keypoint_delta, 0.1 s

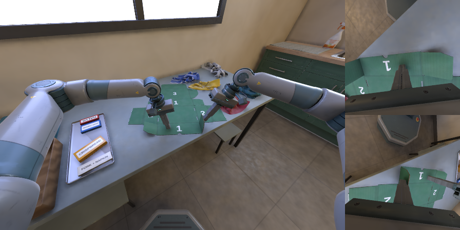R 179 442 448, -44 90 -2, -90 -44 -5, 0. L -25 495 435, 24 97 2, -97 24 -6, 0. Base. Head 0 43. Camera 510, 0 68 73, 100 0 0

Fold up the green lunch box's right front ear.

R467516498499499500492494500 L500511500496500499505498500 B500500500
